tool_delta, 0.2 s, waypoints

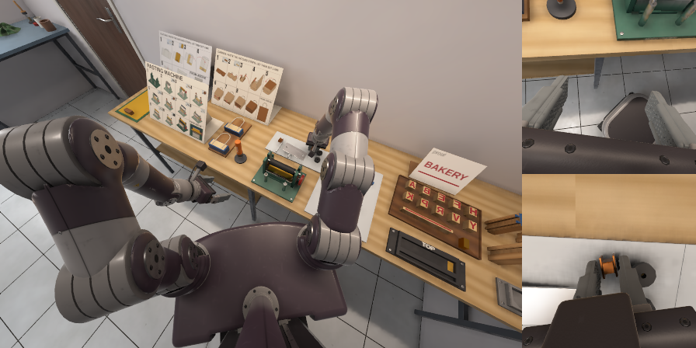R 275 720 579, 9 95 30, 96 0 -29, 25. L -166 614 296, 44 79 43, 71 -1 -70, 94. Base. Camera 744, 0 86 51, 100 0 0

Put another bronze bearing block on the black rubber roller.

R500499500499500500475 L500500500 B500500500
